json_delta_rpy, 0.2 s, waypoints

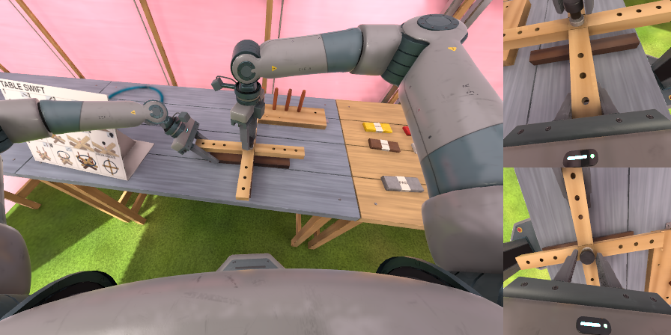R 543 -10 124, 0 0 -100, 90 -44 0, 45. L 562 122 22, -9 -64 -76, -99 14 0, 40. Base. Camera 127 -1 578, 56 -2 -83, -4 -100 0

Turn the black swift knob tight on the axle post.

{"right": {"position": {"x": 0.6, "y": -0.1, "z": 0.0}, "rotation": {"roll": 0.0, "pitch": 0.1, "yaw": 35.0}}, "left": {"position": {"x": 0.0, "y": -0.2, "z": 0.0}, "rotation": {"roll": 0.1, "pitch": 0.0, "yaw": 0.1}, "grip": 0.00}}
